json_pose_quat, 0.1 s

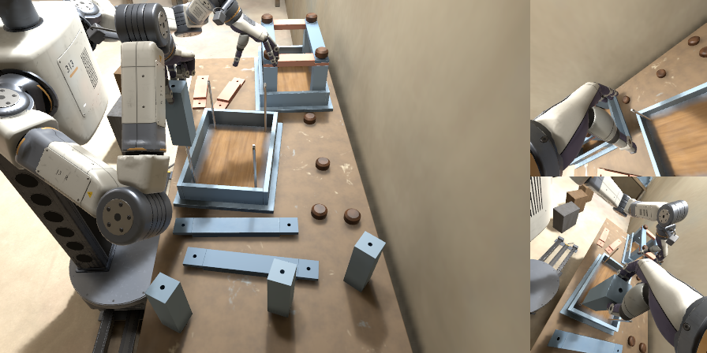R 370 -91 364, 0 -1 -100, 14 99 -1, 44, tips 15 18 124, 24 77 125, 6 77 125, -11 42 56, -22 42 51. L 557 179 281, 0 0 -100, -100 0 0, 96, tips 15 12 123, 21 -106 124, 4 -106 125, -13 -107 122, -28 -104 102. Camera 560 -798 821, 2 68 -73, 100 -3 -1
{"right": {"position": [0.370, -0.091, 0.364], "rotation": [0.000, -0.070, -0.998, 0.005], "gripper": 0.044, "thumb": [0.015, 0.018, 0.124], "index": [0.024, 0.077, 0.125], "middle": [0.006, 0.077, 0.125], "ring": [-0.011, 0.042, 0.056], "little": [-0.022, 0.042, 0.051]}, "left": {"position": [0.557, 0.179, 0.281], "rotation": [0.000, 0.707, -0.707, 0.000], "gripper": 0.096, "thumb": [0.015, 0.012, 0.123], "index": [0.021, -0.106, 0.124], "middle": [0.004, -0.106, 0.125], "ring": [-0.013, -0.107, 0.122], "little": [-0.028, -0.104, 0.102]}}

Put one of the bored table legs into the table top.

{"right": {"position": [0.370, -0.091, 0.360], "gripper": 0.029, "thumb": [0.016, 0.040, 0.119], "index": [0.023, 0.065, 0.122], "middle": [0.006, 0.066, 0.122], "little": [-0.021, 0.041, 0.052]}}
